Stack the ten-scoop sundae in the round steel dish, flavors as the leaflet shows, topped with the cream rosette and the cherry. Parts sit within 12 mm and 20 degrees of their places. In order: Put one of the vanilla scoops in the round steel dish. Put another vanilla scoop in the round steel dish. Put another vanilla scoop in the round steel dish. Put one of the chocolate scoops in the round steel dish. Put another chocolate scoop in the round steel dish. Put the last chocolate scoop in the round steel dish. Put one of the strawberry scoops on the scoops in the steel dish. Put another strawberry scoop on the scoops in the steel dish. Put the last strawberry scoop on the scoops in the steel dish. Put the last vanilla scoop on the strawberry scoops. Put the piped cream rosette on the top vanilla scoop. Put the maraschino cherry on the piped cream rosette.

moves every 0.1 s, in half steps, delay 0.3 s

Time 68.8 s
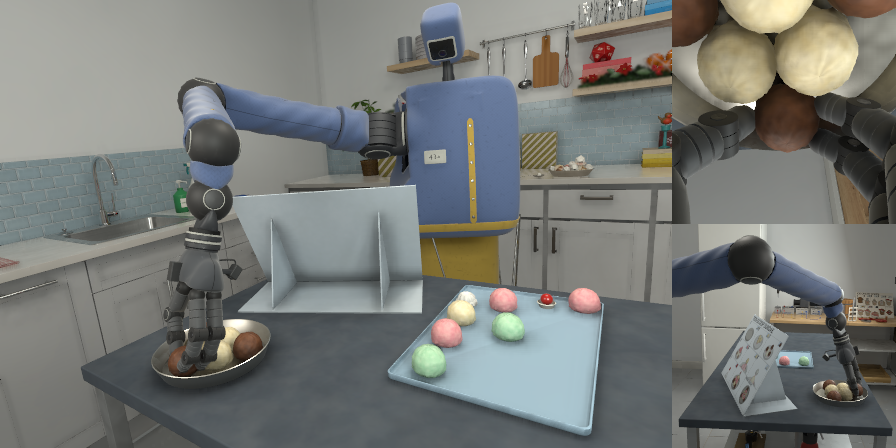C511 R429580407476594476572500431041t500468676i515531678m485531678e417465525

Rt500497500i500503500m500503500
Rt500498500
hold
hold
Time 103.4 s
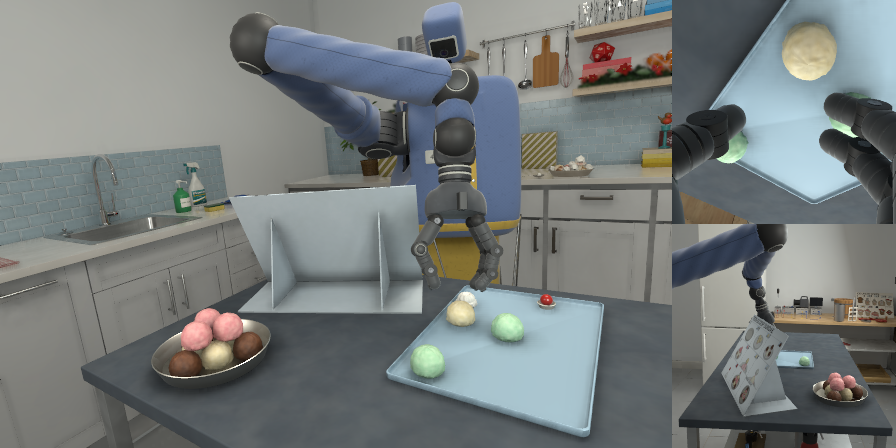C511 R551566429490595471599511501058t500459676i515540678m485540678e465444484

hold
hold
R500516500
R500534500
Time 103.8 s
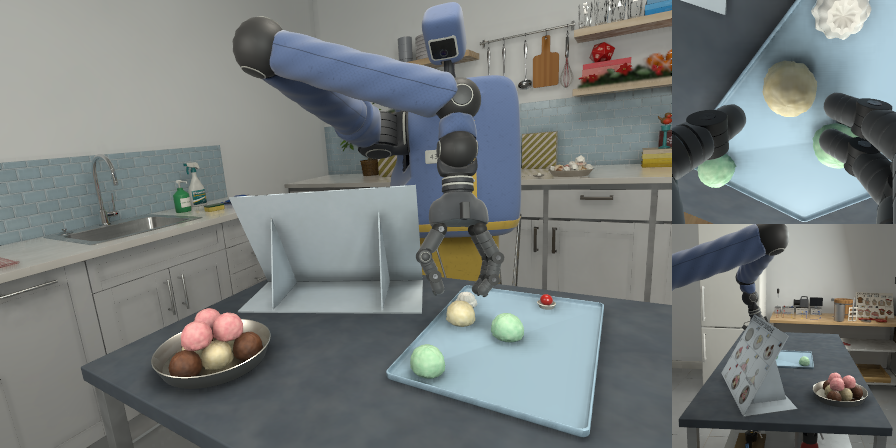C511 R553571434490595471599510501058t500459676i515540678m485540678e467446482

R500540500
R502532500
R502520502
R504512503
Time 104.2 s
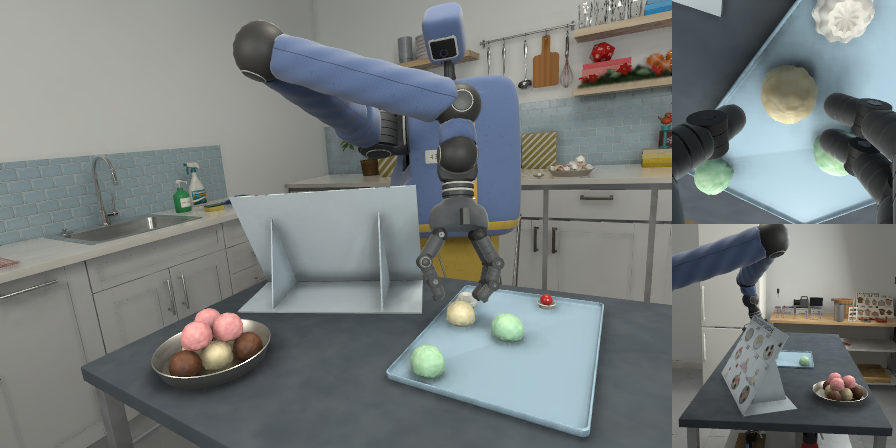C511 R553575434490595472599510501058t500459676i515540678m485540678e467449481

R502504502
hold
R502498500
hold
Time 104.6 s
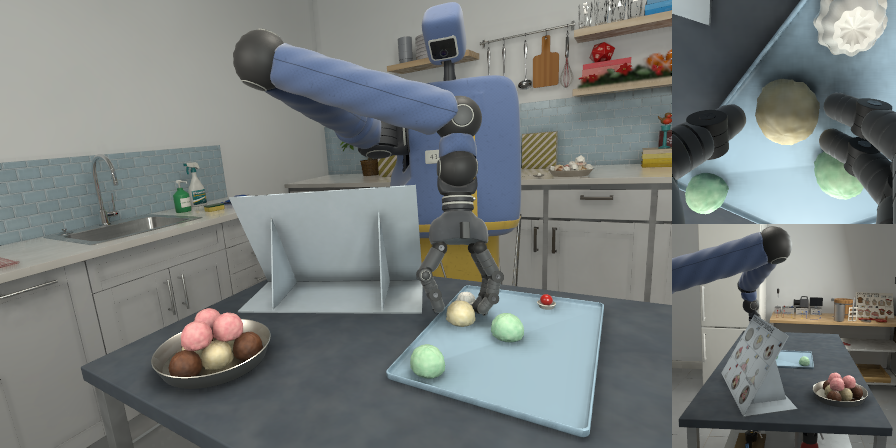C511 R553581434490595472599510501058t500459676i515540678m485540678e467453479

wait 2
R502500502t500508500i500491500m500492500
R502502502500502500500t500512500i500487500m500488500
R502504500t500511500m500488500e500502500
R504502501t500503499i500497499m500498499
R504502501t500504498i500497498m500498499
